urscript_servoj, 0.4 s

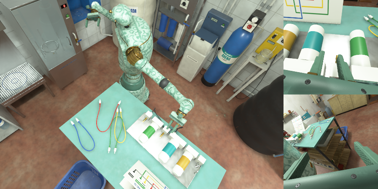R joints -7 50 46 132 -83 95 -50, 331 -286 242, 33 89 -31, 86 -41 -29, 110. L joints -45 34 114 70 -129 101 -94, -36 804 138, 63 46 -63, 47 -87 -16, 31. Torso joints 309. Base. Camera 354 1061 1186, -23 -47 -85, -95 29 9
servoj([-0.1252, 0.8747, 0.8017, 2.2983, -1.4425, 1.6647, -0.8768]) # right
rq_move(0) # right
servoj([-0.7777, 0.6007, 1.9849, 1.2241, -2.2503, 1.7641, -1.6362]) # left
rq_move(184) # left
set_torso([0.309])
set_base([0.000, 0.000, 0.0000])

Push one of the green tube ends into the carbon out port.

servoj([-0.8395, 0.8219, 1.9111, 1.1631, -2.3021, 1.8469, -1.3826]) # left
set_base([0.000, 0.000, 0.0003])
